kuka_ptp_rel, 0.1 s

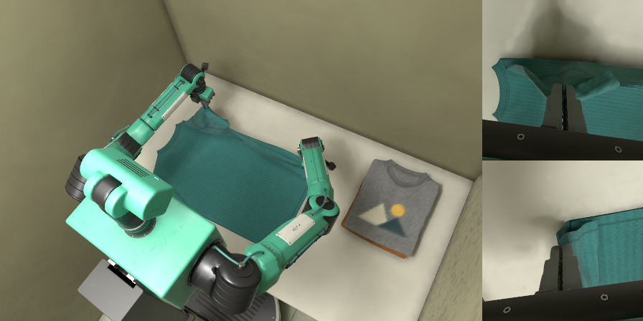R joints 54 8 -89 42 -118 55 -53, 689 -93 81, 14 2 -99, -99 -9 -14, 2. L joints 27 28 -16 77 31 -95 13, 631 402 218, 5 1 -100, 10 -99 0, 3. Torso joints 923. Base. Camera 6 -495 1792, 28 35 -89, 58 -80 -13

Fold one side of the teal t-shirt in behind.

R: PTP_REL {A1 0.06, A2 -0.44, A3 0.01, A4 -0.82, A5 -0.07, A6 -0.40, A7 -0.25}
R: GRIP(0.0)
L: PTP_REL {A1 1.74, A2 -0.57, A3 -0.43, A4 -2.74, A5 -0.15, A6 0.52, A7 -0.83}
L: GRIP(0.0)
